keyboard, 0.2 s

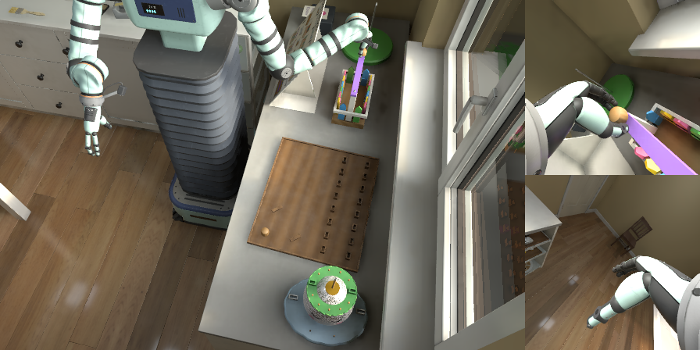R -503 1040 765, 0 100 0, -22 0 -98, 81, tips 13 -10 103, 18 89 104, 3 90 105. L 353 1196 1281, 1 100 -1, -50 -1 -87, 36, tips 13 -15 104, 17 -64 106, 4 -64 106. Base. Camera 1405, -2 85 52, 100 3 0

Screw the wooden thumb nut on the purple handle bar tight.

L> q22
